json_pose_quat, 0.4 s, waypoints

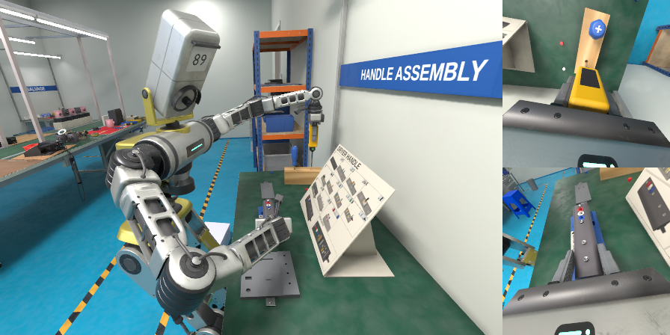R 338 50 44, -22 85 -47, 97 25 0, 43. L 470 525 239, 0 0 -100, -13 99 0, 42. Base. Camera 466 -655 524, -25 90 -35, 97 25 -4
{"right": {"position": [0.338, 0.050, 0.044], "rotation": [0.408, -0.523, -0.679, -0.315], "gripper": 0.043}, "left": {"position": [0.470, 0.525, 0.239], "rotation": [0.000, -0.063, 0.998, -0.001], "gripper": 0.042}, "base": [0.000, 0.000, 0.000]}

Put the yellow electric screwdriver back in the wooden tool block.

{"right": {"position": [0.338, 0.050, 0.039], "rotation": [0.404, -0.525, -0.681, -0.313], "gripper": 0.035}, "left": {"position": [0.469, 0.525, 0.229], "rotation": [0.006, -0.063, 0.998, 0.000], "gripper": 0.032}}
